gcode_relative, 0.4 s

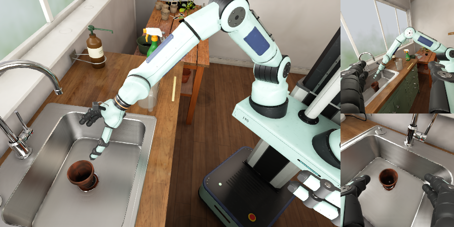R 815 -449 970, 67 -18 -72, -26 -97 0, 139, tips 0 -82 176, 15 80 178, -15 80 178. L 545 121 1299, -11 -99 -7, -98 11 -13, 152, tips 0 92 177, 15 -91 178, -15 -91 178. Camera 910 69 1615, -47 -50 -73, -78 62 8

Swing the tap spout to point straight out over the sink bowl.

T1 G91 G1 X-28.7 Y-33.1 Z81.2 A-1.0 B-1.9 C-0.8 S139.2
